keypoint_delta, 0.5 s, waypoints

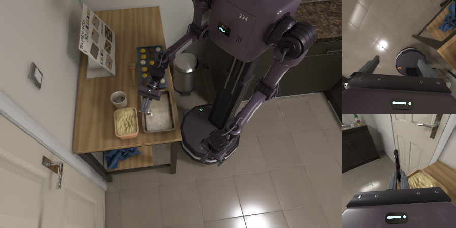R -134 999 577, -32 43 -85, -93 1 36, 9. L 204 1088 369, 1 100 0, -68 0 73, 110. Base. Camera 2014, 1 87 49, 100 -1 0

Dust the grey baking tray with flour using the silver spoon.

R545505468488484498504484491 L502500499499501500499501500 B500500500
